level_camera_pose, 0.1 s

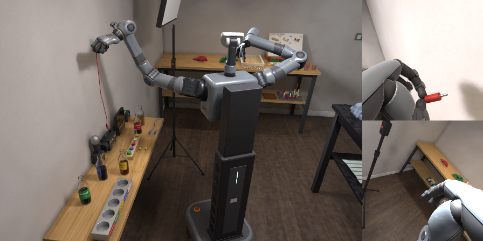R 445 566 1971, 0 100 0, -29 0 96, 96, tips 17 -13 122, 29 106 123, 6 107 125, -18 107 121. L -445 384 1417, -57 82 -7, 36 32 88, 0, tips 16 -37 107, 24 -52 109, 6 -45 63, -14 -42 56. Base. Camera 1084, 0 49 87, 100 -1 0
R611642743500600500471500596096t500500500i500500500m500500500r500500500 L389596604443582493536532588000t500500500i500500500m500500500r500500500 B500500500

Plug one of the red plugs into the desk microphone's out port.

L388597618444583494536532588000t502495498i500505497
